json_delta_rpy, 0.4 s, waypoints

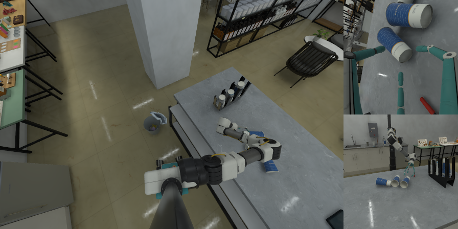R 274 -742 974, -26 -80 -55, 17 52 -84, 89, tips 0 -51 199, 44 25 199, -44 26 199. Base. Head -9 63. Camera 35 -23 2038, 45 -6 -89, -15 -99 -1

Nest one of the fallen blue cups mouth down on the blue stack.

{"arm": {"position": {"x": -13.7, "y": -44.6, "z": -31.2}, "thumb": {"thumb_x": 0.0, "thumb_y": 1.4, "thumb_z": 0.0}, "index": {"index_x": -1.4, "index_y": -0.4, "index_z": 0.0}, "middle": {"middle_x": 0.9, "middle_y": -0.9, "middle_z": 0.0}}, "head": {"pan": 0.0, "tilt": -0.1}}
